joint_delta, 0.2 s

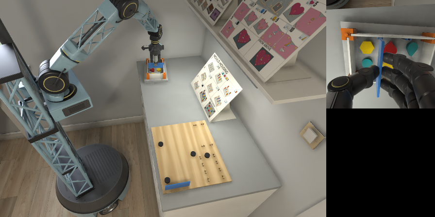R joints 13 49 36 94 -34 44 -23, 779 163 124, 5 7 -100, 51 85 9, 0, tips 0 -13 175, 30 10 178, 0 9 178, -30 8 178. Torso joints 598. Camera 50 -967 966, 41 57 -71, 82 -57 1

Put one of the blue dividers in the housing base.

R508504507504498491484500t500517493i500491496m500492496r500490496
